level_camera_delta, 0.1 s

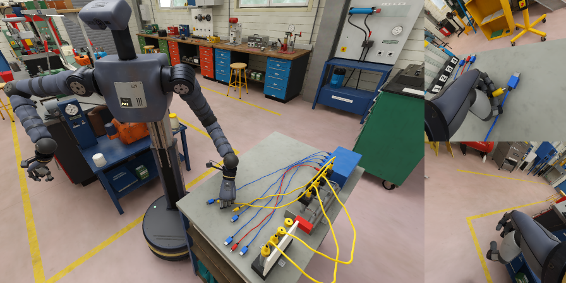R -858 686 658, 3 99 -11, -99 4 10, 17, tips 17 25 106, 17 69 108, 6 43 74, -10 40 66, -21 40 59. L 15 811 594, -10 99 4, 13 -3 99, 7, tips 17 -31 107, 18 -62 108, 6 -43 75, -10 -40 66, -21 -39 59. Base. Camera 807, -3 59 81, 100 4 0

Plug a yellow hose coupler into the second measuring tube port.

R500500500t500500500i500500500m500500500r500500500l500500500 L500502501501500500496t501498500i501504500m500500499r500500500l500500499 B500500500
